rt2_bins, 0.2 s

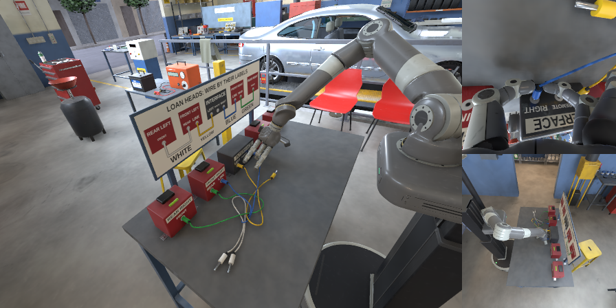R 630 -114 38, 38 19 -91, -3 98 19, 14, tips 0 -19 158, 30 124 157, 0 18 160, -30 124 157. Base. Camera 286 685 679, 44 -69 -58, -87 -49 -8

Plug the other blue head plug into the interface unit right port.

0 128 128 128 128 128 128 244 128 130 128 128 128 128 128 125 128 128 128 128 128 128 128
